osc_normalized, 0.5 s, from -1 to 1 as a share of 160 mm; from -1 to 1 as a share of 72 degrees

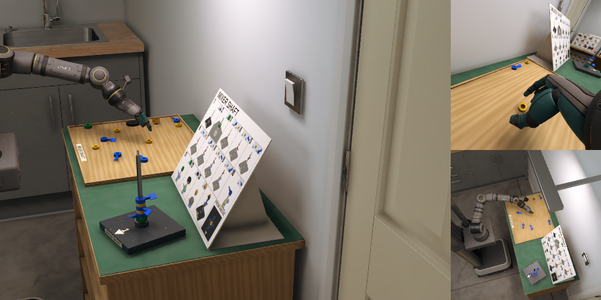R 587 124 63, 48 13 -87, 27 -96 0, 30, tips 13 10 104, 13 69 106, 6 36 62. Base. Camera 212 -1771 760, 30 87 -38, 94 -33 0

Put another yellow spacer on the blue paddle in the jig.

[0.002, -0.006, 0.003, 0.000, 0.000, 0.000, 0.25, 0.000, 0.000, 0.000, 0.000, 0.000, 0.000, 0.000, 0.000, 0.000, 0.000, 0.000, 0.000]
